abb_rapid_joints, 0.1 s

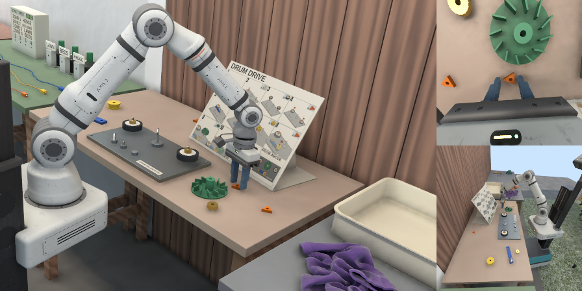R joints 41 32 103 0 45 -20, 464 -346 9, 0 0 -100, 35 94 0, 37. Torso joints 393. Camera -731 -1004 706, 78 49 -39, 56 -82 11
MoveAbsJ [40.6,32.1,103.0,-0.2,45.0,-20.0], vmax, fine, tool0;
g_MoveTo 37.4;
Set_torso [392.8];

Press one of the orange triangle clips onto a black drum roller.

MoveAbsJ [40.6,32.6,103.4,-0.2,44.1,-20.1], vmax, fine, tool0;
